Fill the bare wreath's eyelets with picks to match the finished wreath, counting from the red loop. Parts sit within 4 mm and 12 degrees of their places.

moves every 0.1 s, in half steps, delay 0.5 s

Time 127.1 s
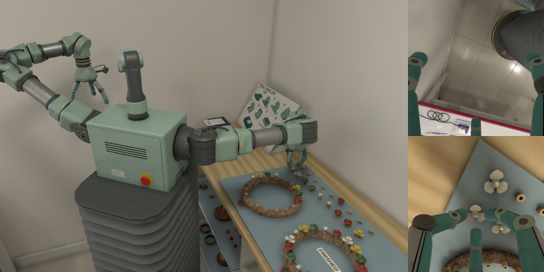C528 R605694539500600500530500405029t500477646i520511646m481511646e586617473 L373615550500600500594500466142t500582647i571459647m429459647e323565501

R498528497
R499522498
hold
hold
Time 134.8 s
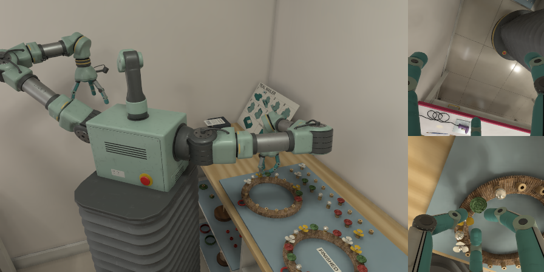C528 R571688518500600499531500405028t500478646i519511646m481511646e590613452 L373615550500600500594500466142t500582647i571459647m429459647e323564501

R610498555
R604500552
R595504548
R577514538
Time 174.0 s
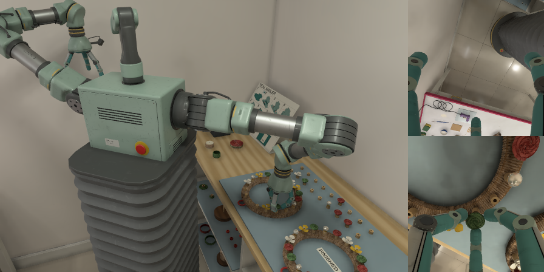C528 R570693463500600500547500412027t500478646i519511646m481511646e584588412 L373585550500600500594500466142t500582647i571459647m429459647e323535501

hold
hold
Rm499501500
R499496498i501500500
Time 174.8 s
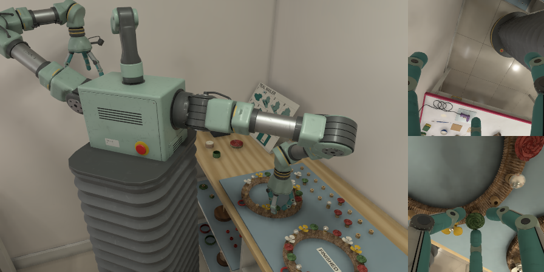C528 R570694463500600500547500412035t500474647i522513647m478513647e584589412 L373585550500600500594500466142t500582647i571459647m429459647e323535501

R558474511
R583484518
R605492523
R616496526
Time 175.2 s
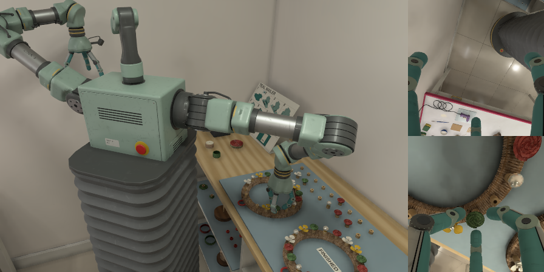C528 R570692463500600500547500412036t500474647i523513647m477513647e584588411 L373585550500600500594500466142t500582647i571459647m429459647e323535501

R622496527
R623498526
R622496527
R623496529
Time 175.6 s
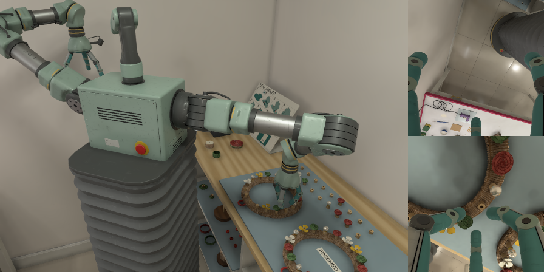C528 R580688465500600500547500412036t500474647i523513647m477513647e583587410 L373585550500600500594500466142t500582647i571459647m429459647e323535501

R623496529e520518567
R622498527e519514577
R616500526
R607502522
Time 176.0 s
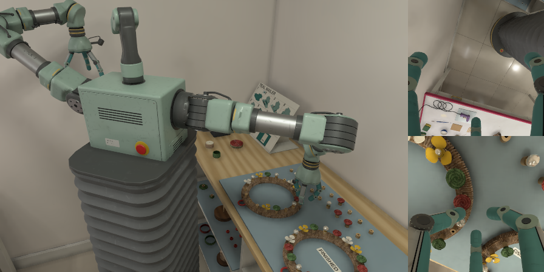C528 R602688470499600500547500412036t500474647i523513647m477513647e586589416 L373585550500600500594500466142t500582647i571459647m429459647e323535501

R588510517501500497500
R566518512
R539522507
R521522504
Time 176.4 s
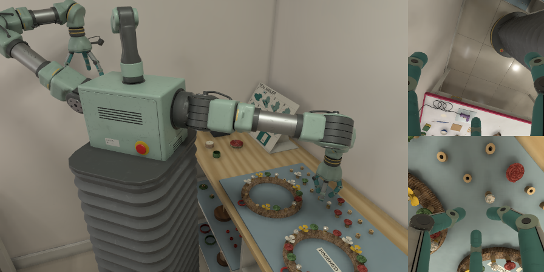C528 R621688475499600500547500412036t500474647i523513647m477513647e588591425 L373585550500600500594500466142t500582647i571459647m429459647e323535501

R509516499
hold
R499502498
hold
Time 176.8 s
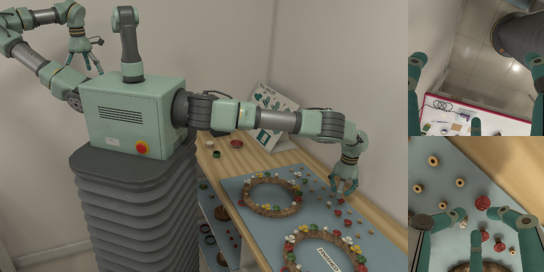C528 R638691479499600500547500412036t500474647i523513647m477513647e589597443 L373585550500600500594500466142t500582647i571459647m429459647e323535501

hold
hold
hold
hold
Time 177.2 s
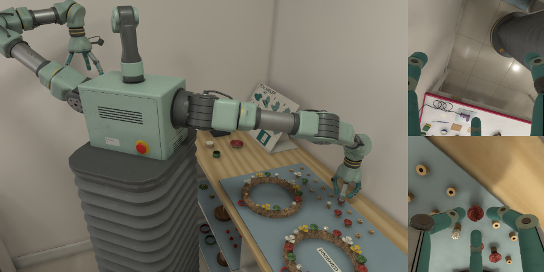C528 R640694479500600500547500412036t500474647i523513647m477513647e589600445 L373585550500600500594500466142t500582647i571459647m429459647e323535501

hold
R496494498
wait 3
R497512499
R497524499
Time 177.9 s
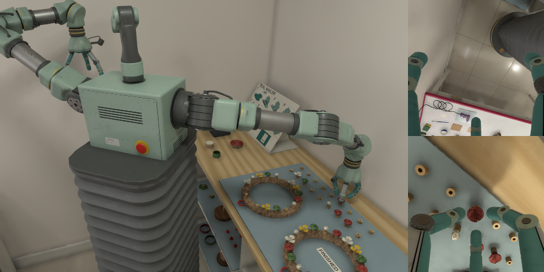C528 R640694479500600500547500412036t500474647i523513647m477513647e589600445 L373585550500600500594500466142t500582647i571459647m429459647e323535501

R497528499
R499520498
hold
hold
hold
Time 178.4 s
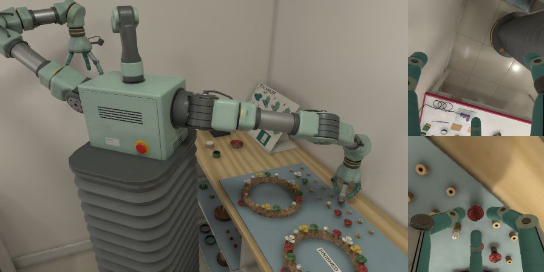C528 R640694479500600500547500412036t500474647i523513647m477513647e589600445 L373585550500600500594500466142t500582647i571459647m429459647e323535501

Rt500504500i496498500m504498500
Rt500505500m505497500
Rt500505500i495497500
Ri497498499m503498499
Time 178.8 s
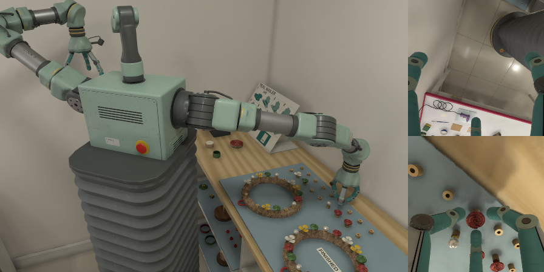C528 R640699479500600500547500412036t500474647i523513647m477513647e589603447 L373585550500600500594500466142t500582647i571459647m429459647e323535501

Rt500505498i493496497m507496497
R497498499m507496496
R497496499t500507498i492495497m508495497
R497484499t500506498
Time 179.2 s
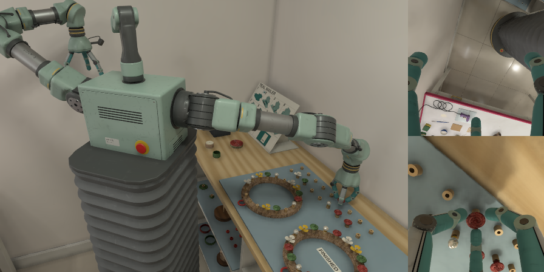C528 R640699479500600500547500412029t500478647i520512647m481511647e589603447 L373585550500600500594500466142t500582647i571459647m429459647e323535501

R497468499
R497456499
R494452501
R484450508
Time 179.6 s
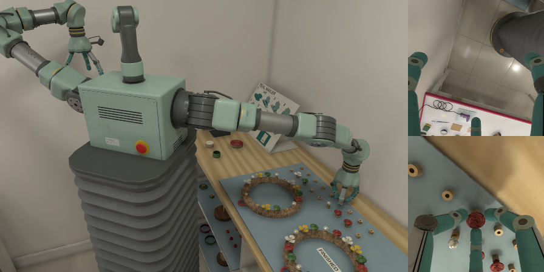C528 R640699479500600500547500412027t500478647i519511647m482511646e589603447 L373585550500600500594500466142t500582647i571459647m429459647e323535501

R468448517
R444458531
R425470546
R409484555
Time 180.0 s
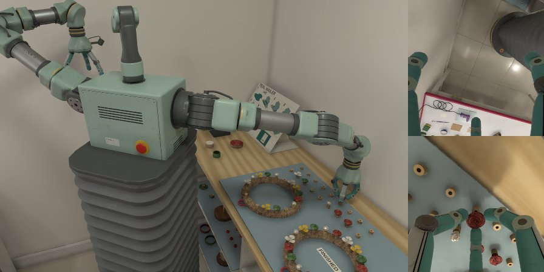C528 R640693479500600500547500412027t500478647i519511647m482511647e589599444 L373585550500600500594500466142t500582647i571459647m429459647e323535501

R405490560
R403496561
R403496561
R402498559
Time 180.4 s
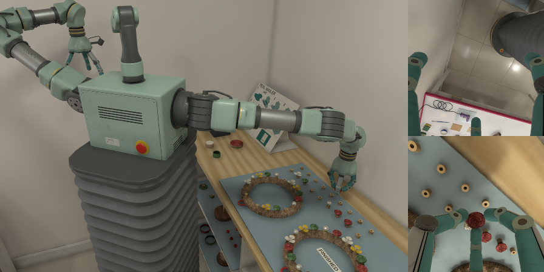C528 R632686484500600500547500412027t500478647i519511647m482511647e590594438 L373585550500600500594500466142t500582647i571459647m429459647e323535501

R404496558
R406498557
R410498557e501500544
R421498548
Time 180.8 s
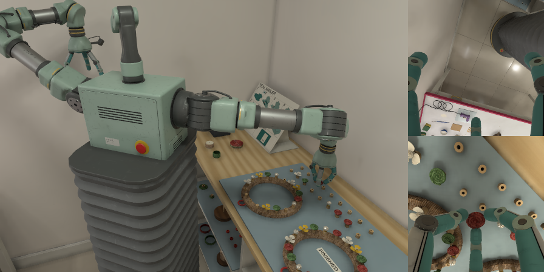C528 R618685493501600500547500412027t500478647i519511647m482511647e590593438 L373585550500600500594500466142t500582647i571459647m429459647e323535501

R435498539
R453502526
R468504517
R484504508
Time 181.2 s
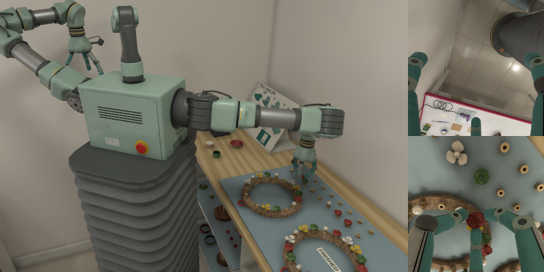C528 R601685504500600500547500412027t500478647i519511647m482511647e590593442 L373585550500600500594500466142t500582647i571459647m429459647e323535501

R492502502
hold
hold
R499498498
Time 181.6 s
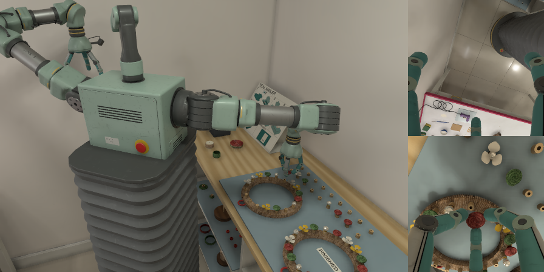C528 R590686511500600500547500412027t500478647i519511647m482511647e590593449 L373585550500600500594500466142t500582647i571459647m429459647e323535501

hold
hold
R499498498
hold
R499500498
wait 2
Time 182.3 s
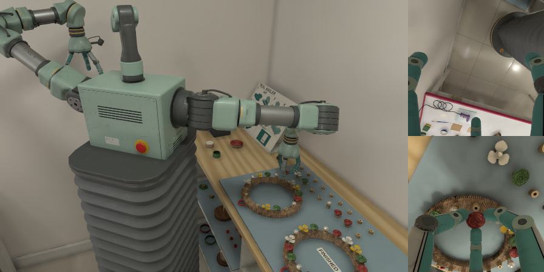C528 R589687512500600500547500412027t500478647i519511647m482511647e590594449 L373585550500600500594500466142t500582647i571459647m429459647e323535501

hold
R499504498
R499512498
R499516498
R499516498
R499514498
R498510497
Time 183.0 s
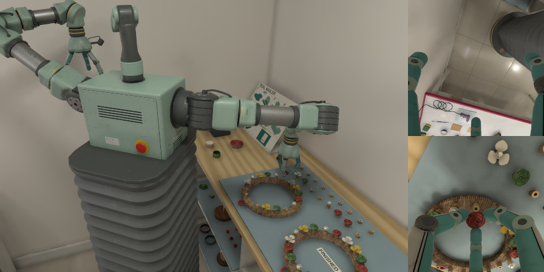C528 R589687512500600500547500412027t500478647i519511647m482511647e590594450 L373585550500600500594500466142t500582647i571459647m429459647e323535501

R499504498
R499500498
hold
hold
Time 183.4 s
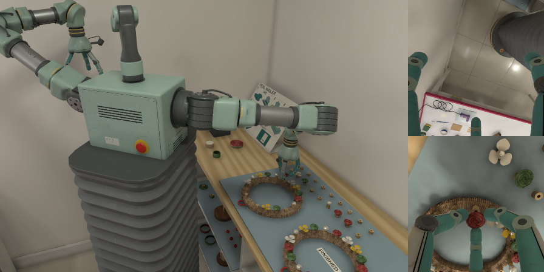C528 R589690512500600500547500412027t500478647i519511647m482511647e590596451 L373585550500600500594500466142t500582647i571459647m429459647e323535501

R499504498
R499510498
R499512498
R499508498t500505498i495496498m505497498
Rt500502499i498499499m502499499
Rt500499500i501500500m499500500
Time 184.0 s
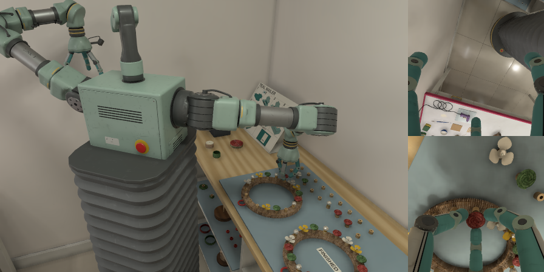C528 R589691512500600500547500412027t500478647i519511647m482511647e589596451 L373585550500600500594500466142t500582647i571459647m429459647e323535501

Rt500498500i502501500m498501500
Rt500497500i503502500m497502500
R499498498t500496500i503502500m497502500
Rm497502500
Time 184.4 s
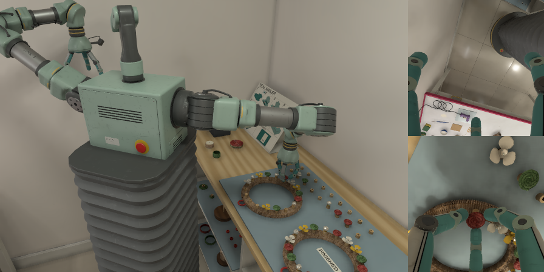C528 R589693512500600500547500412027t500478647i519511647m481511647e589597452 L373585550500600500594500466142t500582647i571459647m429459647e323535501

hold
R497496499
R497486499
R500476500t500505500i496498500m504498500
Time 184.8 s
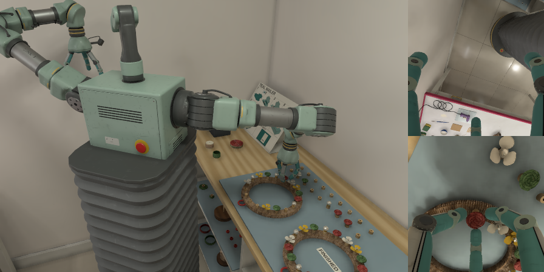C528 R589694512500600500547500412033t500476647i522512647m479512647e589597452 L373585550500600500594500466142t500582647i571459647m429459647e323535501

R511468507500502500500t500505498i494497498m505497498
R526468517500504500500t500504500i497498500m503498500
R545474531500508500500t500504498i496497498m504497498
R559484544500510500500t500500501i500500501m500500501
R567496548500512500500
